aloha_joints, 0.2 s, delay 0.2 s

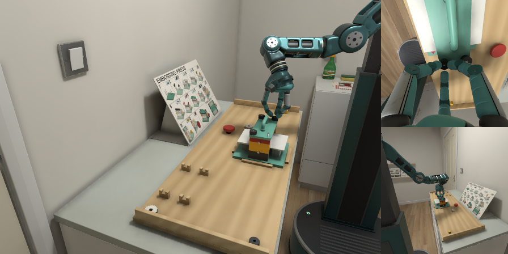R joints 74 34 57 35 -111 64, 261 -410 147, -1 -1 -100, -65 -76 1, 15, tips 0 -16 152, 14 8 152, -14 8 152. Torso joints 841. Base. Camera 1257 -332 528, -84 -36 -42, -39 92 -1
[1.284, 0.592, 0.989, 0.608, -1.929, 1.115, 0.10, 0.000, -0.016, 0.152, 0.014, 0.008, 0.152, -0.014, 0.008, 0.152, 0.841, 0.000, 0.000, 0.000]

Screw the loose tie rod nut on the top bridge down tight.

[1.306, 0.527, 1.069, 0.676, -1.778, 1.354, 0.10, 0.000, -0.016, 0.152, 0.014, 0.008, 0.152, -0.014, 0.007, 0.152, 0.840, 0.000, 0.000, 0.000]
